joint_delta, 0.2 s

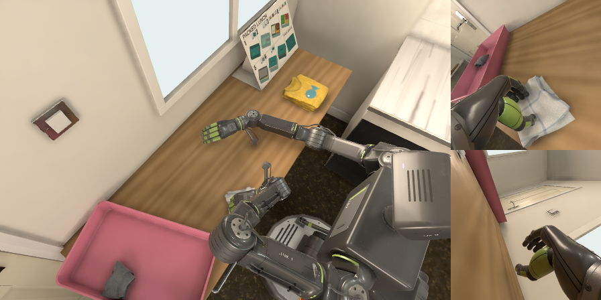R joints 54 15 -39 48 130 -47 -122, 691 -31 48, 66 57 -49, -10 71 69, 41, tips 15 19 125, 21 75 125, 4 75 125, -13 75 122, -28 77 109. L joints 114 17 -125 124 72 -86 149, 403 114 16, 1 0 -100, -74 -67 -1, 42, tips 15 -18 124, 21 -75 125, 5 -75 125, -13 -76 122, -27 -78 109. Torso joints 285. Base. Camera 275 387 980, 30 -39 -87, -80 -60 -1

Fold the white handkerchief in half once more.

Rt500500500i500500500l500500500 L483485516474558466566502t500502500i501500500m499500501r500500500l500500500 B500500500
